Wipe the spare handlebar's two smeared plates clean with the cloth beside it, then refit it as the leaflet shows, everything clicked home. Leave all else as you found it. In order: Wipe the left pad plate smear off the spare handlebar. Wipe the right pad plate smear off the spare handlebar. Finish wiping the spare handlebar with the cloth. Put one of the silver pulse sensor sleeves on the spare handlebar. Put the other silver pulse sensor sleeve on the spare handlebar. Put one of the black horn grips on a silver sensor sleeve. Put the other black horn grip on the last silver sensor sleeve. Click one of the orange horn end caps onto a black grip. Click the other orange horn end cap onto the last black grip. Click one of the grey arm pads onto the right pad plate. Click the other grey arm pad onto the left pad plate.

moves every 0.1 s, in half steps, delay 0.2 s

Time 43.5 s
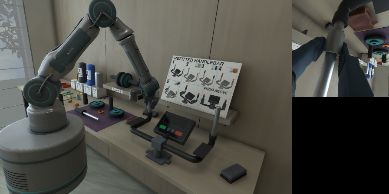C519 R505602507499565576400501498033e456481446

hold
hold
R498498498500500500500
hold
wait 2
R498496498
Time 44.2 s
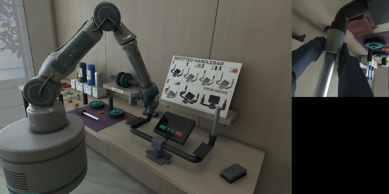C519 R505604507499565576400501498033e458482446

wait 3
R498496498500500500510
R498496498500500500509
hold
hold
R498498500500500500508
R496498498
R494496498
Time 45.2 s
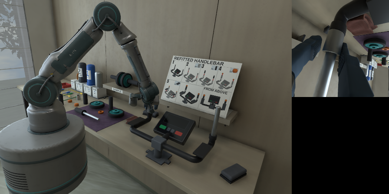C519 R505604507499565576400501498042e458482446

R492482482500502500500
R493462462
R495438446502504498500
R493418446504508496500
R490400458506512492500
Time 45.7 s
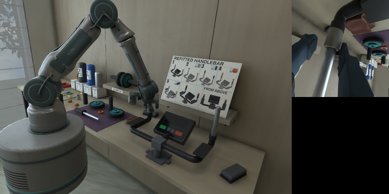C519 R504595500502564577400502500051e453477442

R488386470508518490500
R478384488508520490500
R458392502508518492500
R433416526504510496500
R412446546500504502500
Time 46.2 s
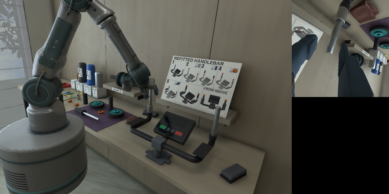C519 R499571495517559579401509515051e427462436

R401476559496498506500
R396494563495494508500
R394508562491490509500
R395516563489490509500
R395522563489490509500
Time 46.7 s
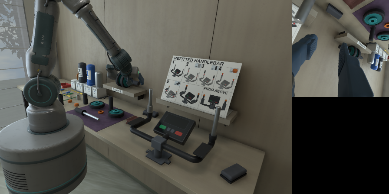C519 R473566511513564576401505513051e406457436

R395526561487490509500
R395528561485492509500
R397528565485492509500
R399526567485494507500
R404526571486496505500
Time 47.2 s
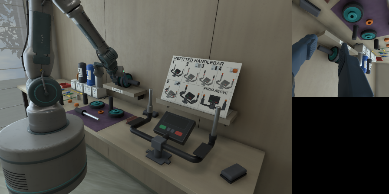C519 R448573527503574568400499507051e400456438

R406522575488498501500
R411520580490500499500
R415516586492502499500
R419512591496502498500
R424506593500502498500
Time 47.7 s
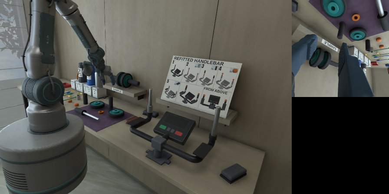C519 R426579547504580560400499508051e399457448

R426500595502502498500
R428494597506502497500
R429492599508502497500
R429488601510500499500
R429486601510500499500
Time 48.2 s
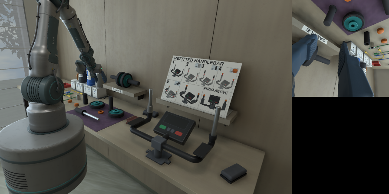C519 R410579568507578562401502510051e396461463

R431482601512500499500
R429482601512500501500
R429482601512498501500
R427484600512498501500
R425492596512498501500
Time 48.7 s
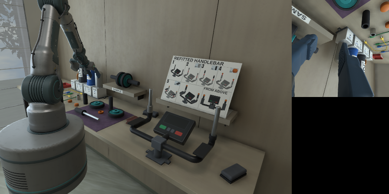C519 R390576596508572569401501510051e389468479

R423500594512498501500
R420516588510498501500
R418530581508500501500
R418548568506500501500
R420562557504500502500
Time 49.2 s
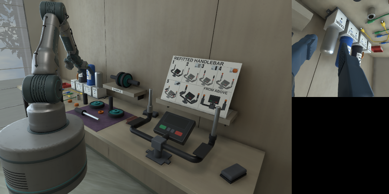C519 R369580618508567574401500510051e380479494

R426576540500502502500
R433588528498502500500
R439598514496504500500
R446606503494504501500
R449606495494504501500
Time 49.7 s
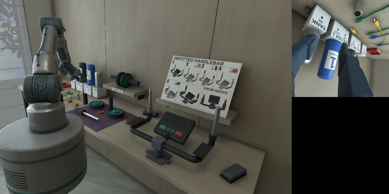C519 R353599626509568573401500512051e368496509

R452604493494504501500
R458590492496502501500
R467570493496502501500
R481540495
hold
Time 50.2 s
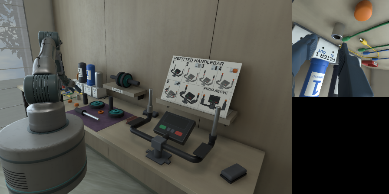C519 R340625626511572569401500516051e359513516

hold
hold
R502498498
R502502502
R507518519
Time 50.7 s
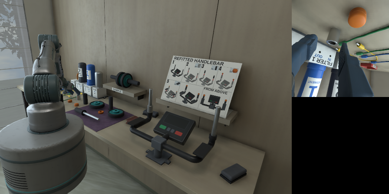C519 R340626626511572569401500516051e358515517

R510536539
R514552548
R512548549
R510536537
R506524523502500500490
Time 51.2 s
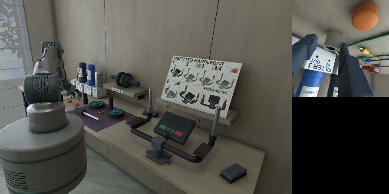C519 R342635635511572568401500516051e359528523

R508510509
R510502500
hold
hold
R501496496
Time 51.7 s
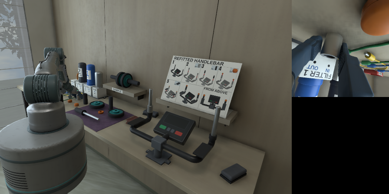C519 R343639639511572569401500516041e360533525

R501496496500500500460
hold
hold
hold
hold
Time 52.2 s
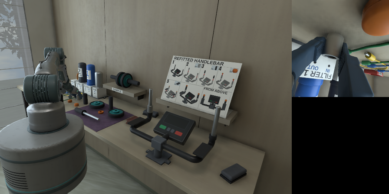C519 R343639639511572568401500516033e360533525

hold
hold
hold
R505496495
R507496493
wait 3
R496472478
R495446456
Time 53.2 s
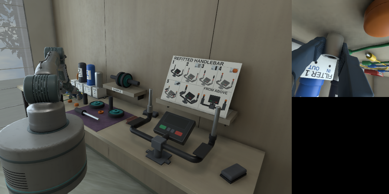C519 R344639638511572568401500516033e360533524

R501426431498500500500
R515428415494502499500
R534434407490504500500
R550440407488504500500
R560442409488504500500
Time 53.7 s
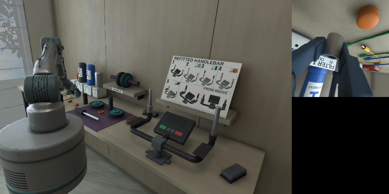C519 R345625625511573567401501516033e361510516

R562440410489504498500
R560436413491502497500
R558432415494502499500
R559430419
R560428421
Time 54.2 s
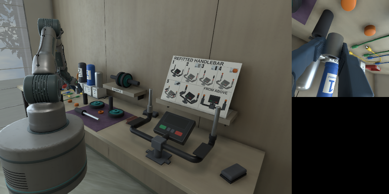C519 R360609601513578561402502518033e370488502

R558424423
R556420425
R557418429502502500500
R555416434504500501500
R558414437506500501500
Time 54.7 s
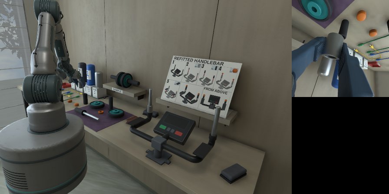C519 R374590583513578561402502519033e380470481

R562416438508500501500
R568420439508500499500
R572424438508500499500
R578432437508500501500
R584440436508500501500
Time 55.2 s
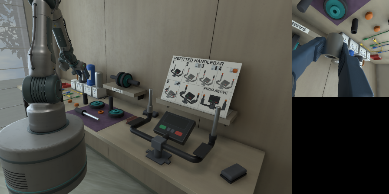C519 R388572569512574566402501518033e389459456

R590450438508502499500
R590458440506502497500
R582472448506502497500
R569482456
R562490462
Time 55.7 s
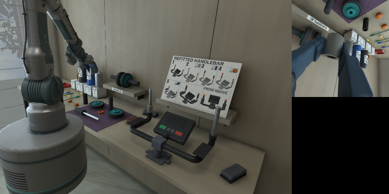C519 R409559553513569571402500518033e392456434

R573494454500504498500
R589496444
R600498438502504500500
R604502439502504498500
R606504441502506498500
